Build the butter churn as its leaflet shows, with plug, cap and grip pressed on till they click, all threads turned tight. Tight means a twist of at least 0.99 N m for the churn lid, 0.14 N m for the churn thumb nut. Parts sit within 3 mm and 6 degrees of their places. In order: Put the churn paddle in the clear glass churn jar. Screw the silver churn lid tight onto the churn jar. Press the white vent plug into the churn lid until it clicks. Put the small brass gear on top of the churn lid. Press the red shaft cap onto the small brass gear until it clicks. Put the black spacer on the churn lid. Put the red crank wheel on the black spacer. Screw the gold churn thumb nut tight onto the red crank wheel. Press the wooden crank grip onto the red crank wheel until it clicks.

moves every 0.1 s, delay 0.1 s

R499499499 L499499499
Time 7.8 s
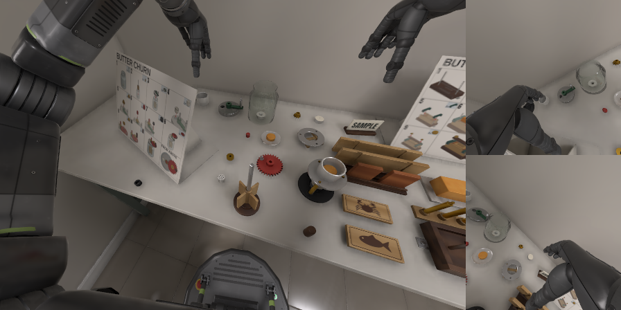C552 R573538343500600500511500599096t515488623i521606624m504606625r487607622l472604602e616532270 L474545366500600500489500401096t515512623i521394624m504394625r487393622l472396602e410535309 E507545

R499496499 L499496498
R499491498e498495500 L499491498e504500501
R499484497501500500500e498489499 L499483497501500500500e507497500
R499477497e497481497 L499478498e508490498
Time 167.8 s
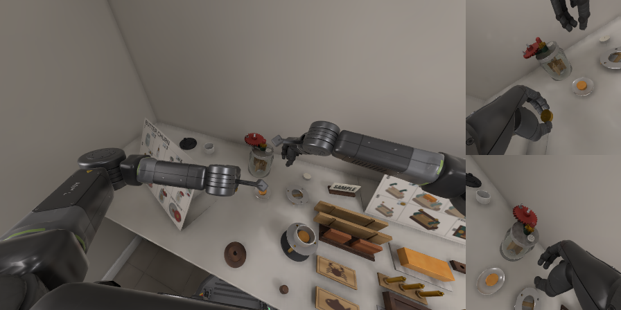C546 R549613354500600500503500600022t515528624i524565625m506566625r490540566l479539559e614561284 L498625332500600500484500401020t515470624i524435626m506436625r490458556l478458551e414580315 E507546

L518443509500501500500
L519443509
L518443509
L518443510e523466509
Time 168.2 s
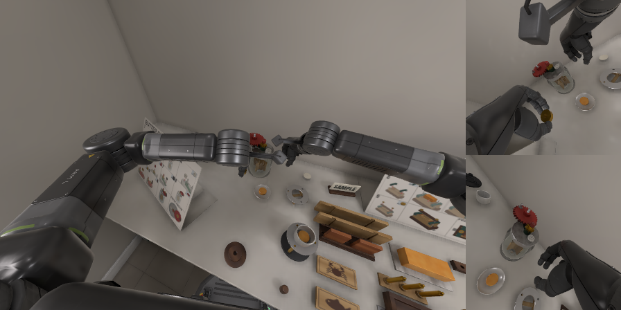C546 R549613354500600500503500600022t515528624i524565625m506566625r490540566l479539559e614561284 L505603336500600500483500401020t515471624i524435626m506436625r490457556l478458551e422569320 E507546

L516443512e518453507
Re500501500 L509445518500501500500e509454504
L500450525e502465500
Re500500500 L485462534e489481497
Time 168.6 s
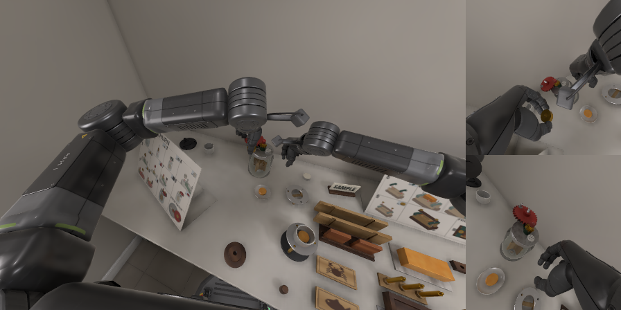C546 R549613354500600500503500600022t515528624i524565625m506566625r490540566l479539559e613561284 L510579344499600500482499402020t515471624i524435626m506436625r490457556l478458551e429550323 E507546

L473476541e477490495
L462492544
L459500543501501499500
L457504542
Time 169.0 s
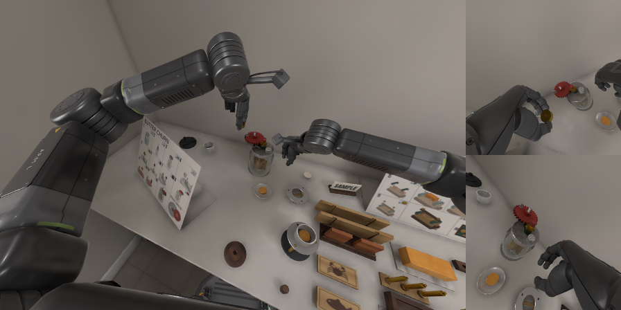C546 R549611354500600500503500600022t515528624i524565625m506566625r490540566l479539559e614560284 L498571360500600500482500402020t515471624i524435626m506436625r490457556l478458551e419547321 E507546

L458508541
L459507540500500500500
L461506538
L470505529
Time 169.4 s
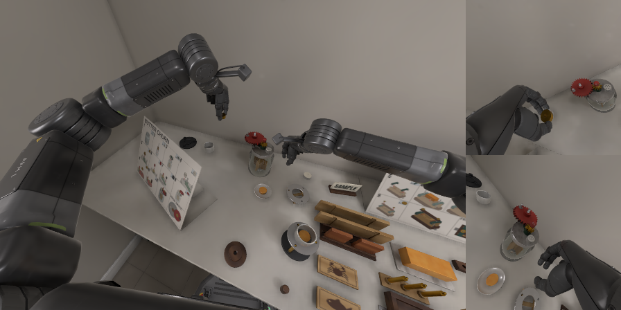C546 R549611354500600500503500600022t515528624i524565625m506566625r490540566l479539559e614560284 L482575377500600499481499402020t515471624i524435626m506436625r490457556l478458551e410551318 E507546

L480503519501501500500
L490501509
hold
hold
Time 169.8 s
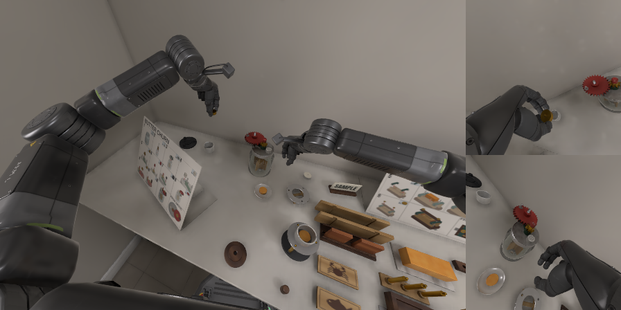C546 R549611354500600500503500600022t515528624i524565625m506566625r490540566l479539559e614560284 L476576382500600500480500402020t515471624i524435626m506436625r490457556l478458551e408552317 E507546

hold
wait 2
L501499498
hold
hold
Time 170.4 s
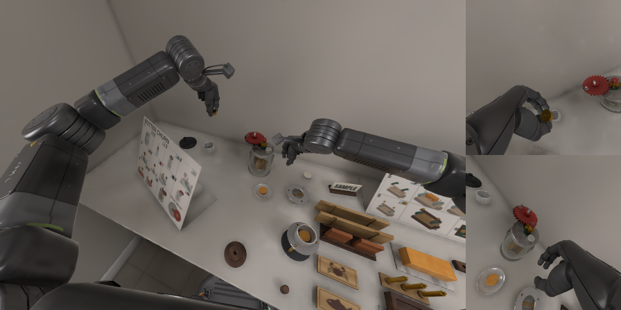C546 R549611354500600500503500600022t515528624i524565625m506566625r490540566l479539559e614560284 L477576382500600500480500402020t515471624i524435626m506436625r490457556l478458551e408552317 E507546

hold
B500500499
B500503492
B500507480
B500512465
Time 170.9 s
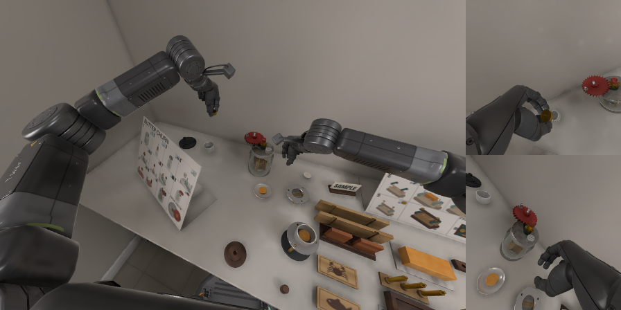C546 R549611354500600500503500600022t515528624i524565625m506566625r490540566l479539559e614560284 L477576382500600500480500402020t515471624i524435626m506436625r490457556l478458551e408552317 E507546

B500516451
B500521439
B500524432
B500525428
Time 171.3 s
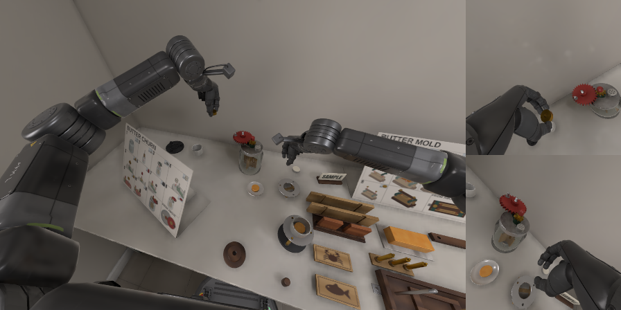C546 R549611354500600500503500600022t515528624i524565625m506566625r490540566l479539559e613560281 L477576382500600500480500402020t515471624i524435626m506436625r490457556l478458551e409552319 E507546

B500525426
B500524427
B500523431
B501521439
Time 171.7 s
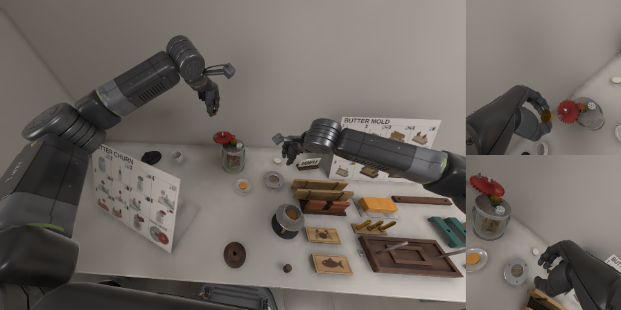C546 R549611354500600500503500600022t515528624i524565625m506566625r490540566l479539559e614560282 L477576382500600500480500402020t515471624i524435626m506436625r490457556l478458551e410552319 E507546

B500518449
B500513461
B500507477
B500503491
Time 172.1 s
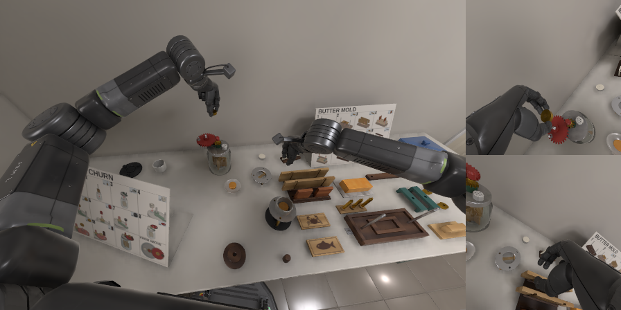C546 R549611354500600500503500600022t515528624i524565625m506566625r490540566l479539559e615560284 L477576382500600500480500402020t515471624i524435626m506436625r490457556l478458551e409552317 E507546

hold
hold
hold
hold
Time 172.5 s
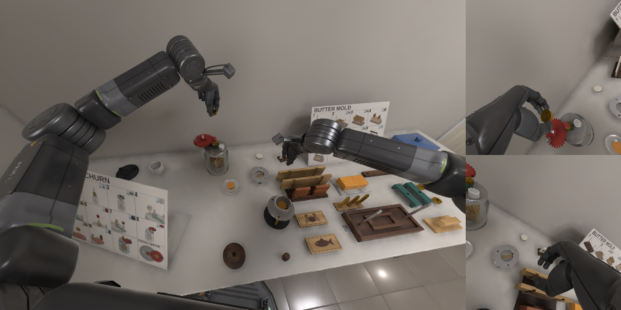C546 R549611354500600500503500600022t515528624i524565625m506566625r490540566l479539559e614560284 L477576382500600500480500402020t515471624i524435626m506436625r490457556l478458551e408552317 E507546

hold
Rt500497501i500505501m500501501
Rt499481502i501523500m500513501r500501506l500500502
Rt499458497i500542494m500534498r498512532l500501519
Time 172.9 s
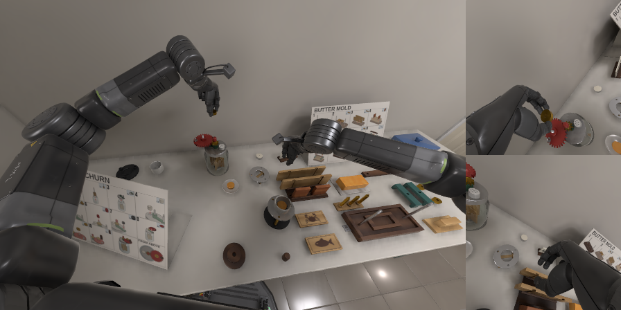C546 R549611354500600500503500600026t515526625i524569626m506566626r490540566l479539559e614560284 L477576382500600500480500402020t515471624i524435626m506436625r490457556l478458551e408552317 E507546

Rt498447487i498554483m499550490r496548548l496524542
Rt499455481i496538484m498550482r495577535l490565537
Ri497523487r498576507l490580507
Rt502490491r502541493l493558486
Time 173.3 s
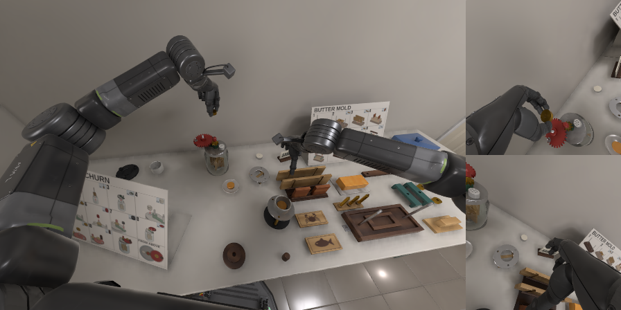C546 R549611354500600500503500600096t514474616i522621613m505615618r486583615l475562603e614560284 L477576382500600500480500402020t515471624i524435626m506436625r490457556l478458551e408552317 E507546

Rt502497496i500504497r502518492l500524484
Rt501499499i500499500m500501500r501506497l502508492e499496500 Le500496500
R494501497499498502500t500503503i500497502m500498502r500501501l502502498 L498501499500497500500
R485504495497495505500t500509506i500494504m500497501 L496504500500493500500
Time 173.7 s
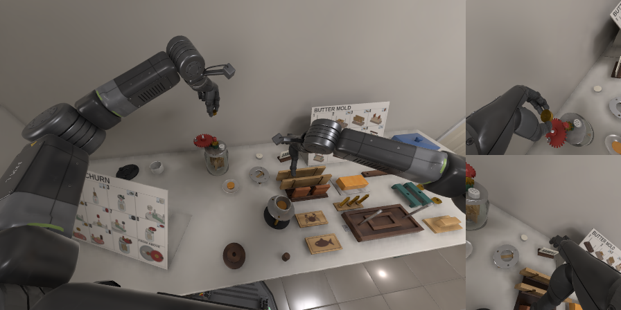C546 R549613354500600500503500600096t515464607i521628608m504630609r487628606l470622587e614560284 L477577382500600500481500402020t515471624i524435626m506436625r490457556l478458551e408552317 E507546

R474511491495491508500t500502501i500499501m500498502 L493510500500487500500
R466510490494488511500t500505503i500499501m500498501 L491511501501483500500
R461510489494486514500t500517509i500493504m500495503 L490513501500481500500
R460508489495486515500t500500501i500501500m500500501 L490514502500480500500
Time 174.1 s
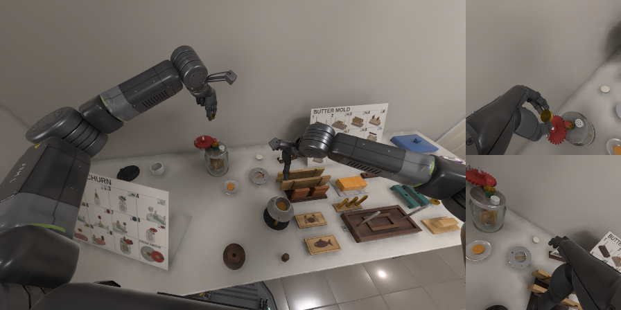C546 R538617350489599492489507599096t515470611i521625610m504627611r487626609l470621588e612565286 L474582383500600500499500400020t515471624i524435626m506436625r490457556l478458551e409555317 E507546

R460506489496487516500t500507504i500495503m500497502e493510505 L489513502500480500500
R461503490497487516500t500490495i500503499m500501501 L489513502500480500500
R461500491497488517500t500501501i500498502m500498501 L489513501500480500500
R461498492498490519500t500492496i500503499m500501500 L490514501500480501500
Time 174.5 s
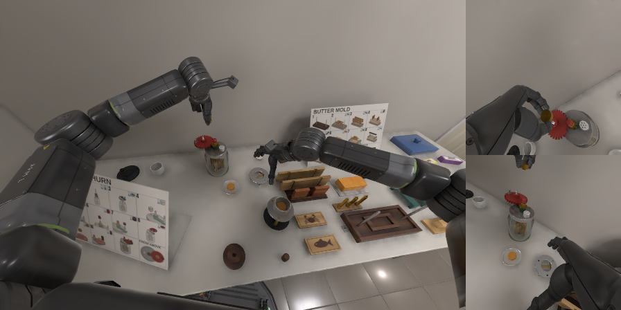C546 R521619346471594482469508595096t515474614i521623612m504625613r487626609l470621588e608569288 L470588384500600500527500404020t515471624i524435626m506436625r490457556l478458551e411557318 E507546

R463494495499492519500 L490514502500480501500e509503503
R464492496500492520500 L490514502500480500500e509504503
R466489499501494520500 L490513502500480500500e509503503
R467488500502495521500 L490514501500480500500
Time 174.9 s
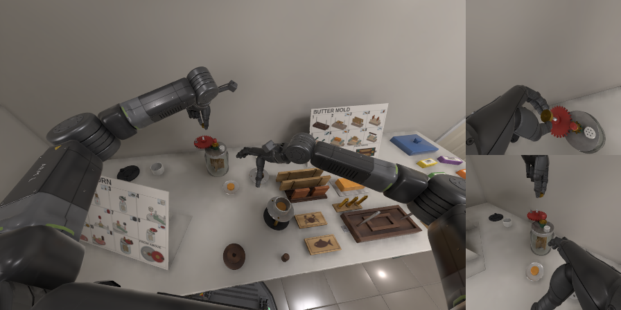C546 R505617344450583476456500590096t515469612i521625612m504625613r487626609l470621588e605577289 L466594385500600500552500415020t515471624i524435626m506436625r490457556l478458551e414559319 E507546

R469485504503497521500 L490513501500480500500
R472484507503500521500 L490513501500481500500
R476484511503503520500 L491510501500484501500
R479483514503505520500 L494507501500489501500
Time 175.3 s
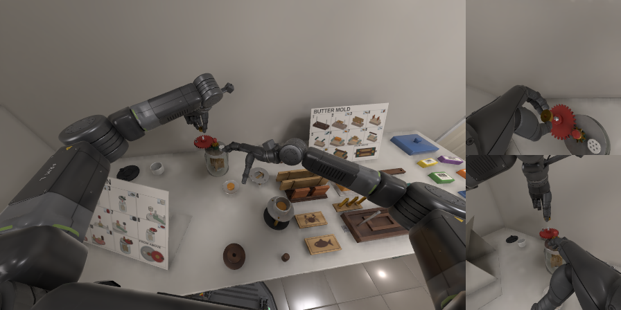C546 R493610346429566476456485589096t515468611i521625612m504625613r487626609l470621588e600585289 L462599386500600500573500432020t515471624i524435626m506436625r490457556l478458551e418561320 E507546

R482483517504506520500 L497503500500494500500
R486485520504508519500 L499501499
R491487524503511518500
R495488527502513517500
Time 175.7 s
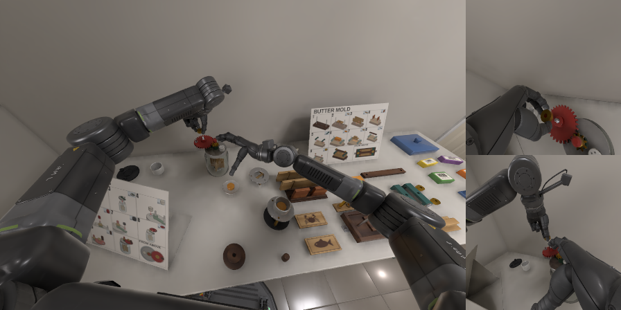C546 R485604354412546486470470591096t515468611i521625612m504625613r487626609l470621588e593596288 L461601386500600500578500437020t515471624i524435626m506436625r490457556l478458551e419562320 E507546

R499492529502515514500
R502495531501517512500e490497507
R504499531500518511500e499473519
R508501530499518510500e500468522
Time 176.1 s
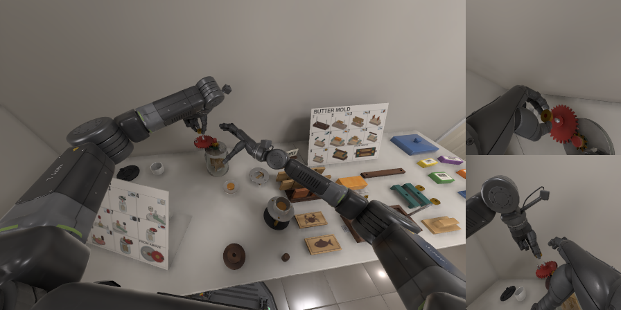C546 R485601368404528507496466594096t515468611i521625612m504625613r487626609l470621588e589596290 L461601386500600500578500437020t515471624i524435626m506436625r490457556l478458551e419562320 E507546

R512509527497520508500
R513513522496520507500
R511519513494519505500
R509525504492518504500
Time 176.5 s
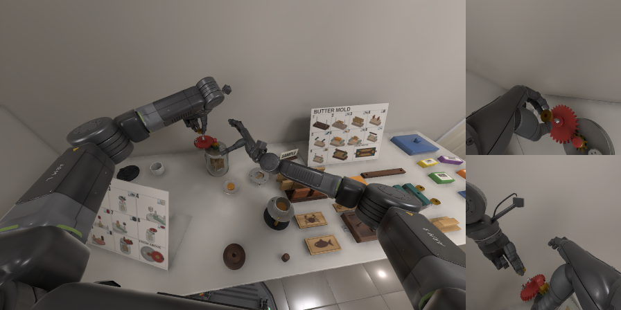C546 R489604379407519531524471592096t515468611i521625612m504625613r487626609l470621588e587590294 L461601386500600500578500437020t515471624i524435626m506436625r490457556l478458551e419562320 E507546

R506533494489517502500
R503540486486515500500
R501544481484513498500
R500546478483510496500
